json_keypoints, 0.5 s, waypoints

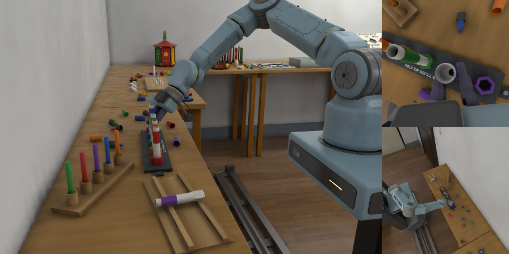R 546 -266 67, 61 37 -70, 52 -86 0, 17. Base. Camera 589 703 361, -15 -94 -30, -99 16 0
{"arm": {"points": [473.7, -310.3, 152.1, 536.9, -250.4, 67.5, 555.9, -281.8, 67.5]}, "base": [0.0, 0.0, 0.000]}

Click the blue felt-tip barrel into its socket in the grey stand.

{"arm": {"points": [473.6, -310.5, 138.4, 541.1, -257.8, 53.8, 551.5, -274.9, 53.7]}, "base": [0.1, 0.0, 0.000]}
